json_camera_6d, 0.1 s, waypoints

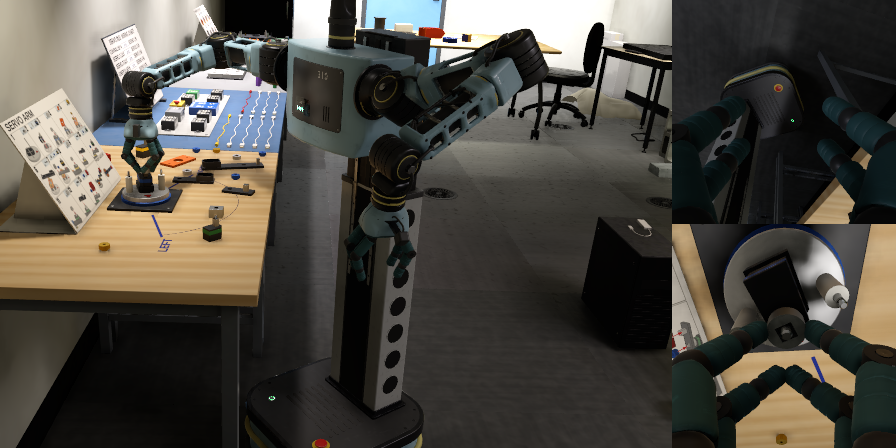R -517 -149 1840, -5 96 28, 100 5 1, 22, tips 19 -17 131, 19 21 131, -19 7 127, -19 -5 127. L 75 78 1263, -11 85 52, -95 6 -29, 54, tips 19 35 131, 19 -35 131, -19 -35 131, -19 35 131. Base. Camera 674, 6 -93 -37
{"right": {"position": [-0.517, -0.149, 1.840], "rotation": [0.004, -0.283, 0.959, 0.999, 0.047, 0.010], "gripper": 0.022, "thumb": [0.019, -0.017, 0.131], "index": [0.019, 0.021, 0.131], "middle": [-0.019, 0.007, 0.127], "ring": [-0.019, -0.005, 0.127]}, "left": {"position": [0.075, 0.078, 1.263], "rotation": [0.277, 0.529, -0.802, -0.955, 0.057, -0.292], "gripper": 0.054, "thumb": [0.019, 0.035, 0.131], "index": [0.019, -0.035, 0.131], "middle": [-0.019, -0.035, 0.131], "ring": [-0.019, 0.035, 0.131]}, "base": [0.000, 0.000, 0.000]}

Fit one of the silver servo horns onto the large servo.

{"right": {"position": [-0.517, -0.137, 1.845], "rotation": [-0.003, -0.277, 0.961, 0.999, 0.043, 0.015], "gripper": 0.008, "thumb": [0.019, -0.005, 0.126], "index": [0.019, 0.001, 0.124], "middle": [-0.019, 0.003, 0.125], "ring": [-0.019, -0.001, 0.124]}, "left": {"position": [0.075, 0.078, 1.263], "rotation": [0.275, 0.528, -0.803, -0.955, 0.055, -0.291], "gripper": 0.054, "thumb": [0.019, 0.035, 0.131], "index": [0.019, -0.035, 0.132], "middle": [-0.019, -0.035, 0.132], "ring": [-0.019, 0.035, 0.132]}, "base": [0.000, 0.000, 0.000]}
